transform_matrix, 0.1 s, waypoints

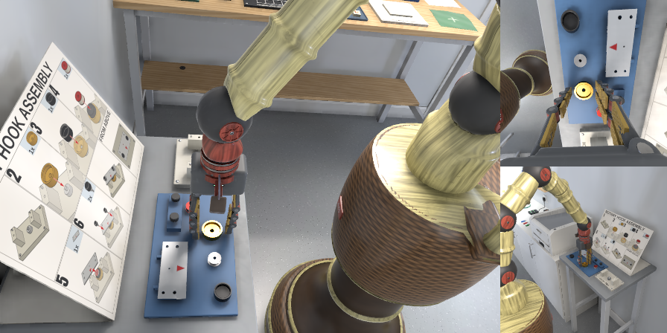R 510 199 35, 0 0 -100, 98 18 0, 52. Camera 478 633 658, -3 -70 -71, -99 -9 13
matrix: -0.175 0.985 -0.001 0.510 0.985 0.175 0.002 0.199 0.002 -0.001 -1.000 0.035; gripper: 0.052

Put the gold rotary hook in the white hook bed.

matrix: -0.175 0.985 -0.001 0.510 0.985 0.175 0.001 0.199 0.001 -0.001 -1.000 0.035; gripper: 0.036
